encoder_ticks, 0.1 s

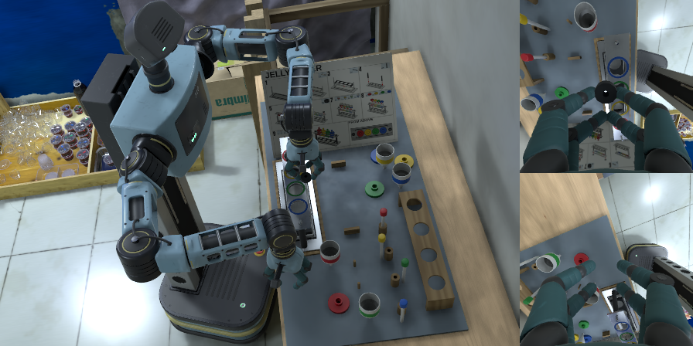R joints 120 70 -119 102 -81 87 30, 461 -361 245, 0 -1 -100, -100 1 0, 27, tips 18 -22 131, 19 22 131, -19 22 131, -19 -22 131. L joints 94 7 -84 85 -87 97 -88, 434 -49 266, -1 1 -100, -97 -23 1, 23, tips 19 18 131, 19 -20 131, -19 -6 127, -19 8 127. Torso joints 741. Base. Camera 764 -1027 1601, -27 56 -79, 96 26 -14
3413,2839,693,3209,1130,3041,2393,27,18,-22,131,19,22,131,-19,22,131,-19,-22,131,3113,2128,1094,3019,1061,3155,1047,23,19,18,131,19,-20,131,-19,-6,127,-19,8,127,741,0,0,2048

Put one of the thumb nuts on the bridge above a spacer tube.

3413,2839,693,3210,1130,3041,2393,27,18,-23,131,19,22,131,-19,22,131,-19,-23,131,3106,1982,1081,2880,1042,3128,962,7,19,9,128,19,-4,126,-19,-3,126,-19,5,126,741,0,0,2048
